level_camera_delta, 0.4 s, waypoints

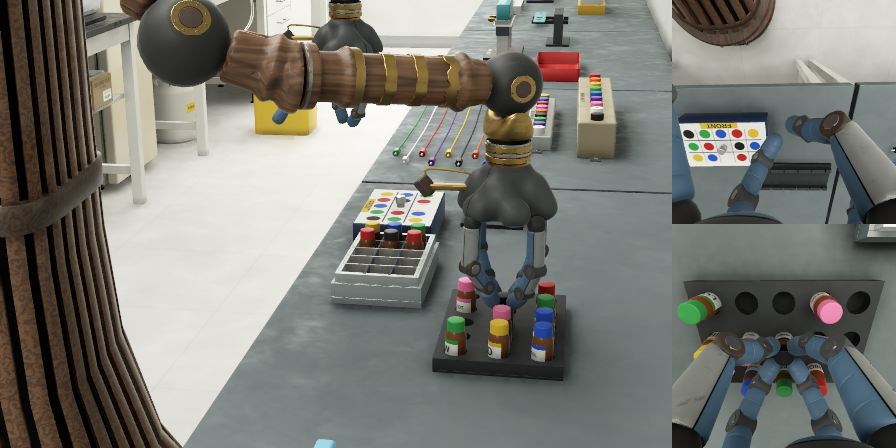R 215 557 1405, 0 100 0, 84 0 54, 20, tips 0 -20 179, 19 0 180, 0 20 180, -20 0 180. L 13 451 2036, 1 100 0, -53 0 85, 12, tips 0 16 179, 146 0 158, 0 -16 179, -146 0 158. Camera 625, -1 31 95, 100 2 0

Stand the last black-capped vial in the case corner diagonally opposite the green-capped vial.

R498480501500501500482t500510495i488500493m500486493r514500493 L500500500500500500501t500500500i500500500m500500500r500500500
